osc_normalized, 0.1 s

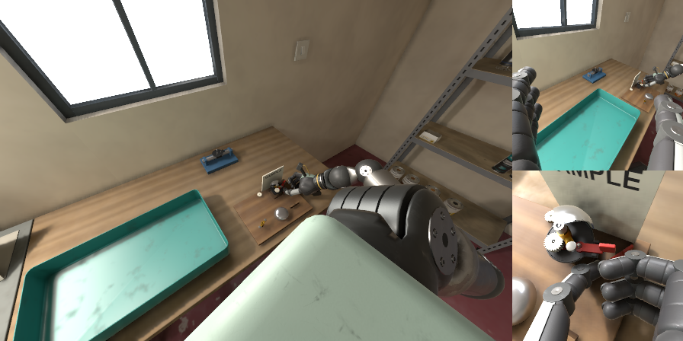R 352 -446 35, 66 30 -69, 35 -93 -6, 0, tips 0 0 145, 23 11 108, 0 11 108, -23 11 108. L 396 287 419, 47 -87 -16, -87 -48 5, 126, tips 0 76 145, 23 -74 147, 0 -74 147, -23 -74 147. Base. Head -42 47. Camera 110 -53 630, 51 -45 -73, -67 -74 0

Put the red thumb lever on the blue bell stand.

[0.007, 0.000, -0.014, 0.000, 0.000, 0.000, 1.00, 0.000, 0.000, 0.000, 0.000, 0.000, 0.000, 0.000, 0.000, 0.000, 0.000, 0.000, 0.000, 0.000, 0.000, 0.000, 0.000, 0.000, 0.000, -1.00, 0.000, 0.000, 0.000, 0.000, 0.000, 0.000, 0.000, 0.000, 0.000, 0.000, 0.000, 0.000, 0.000, 0.000, 0.000, 0.000, 0.000]
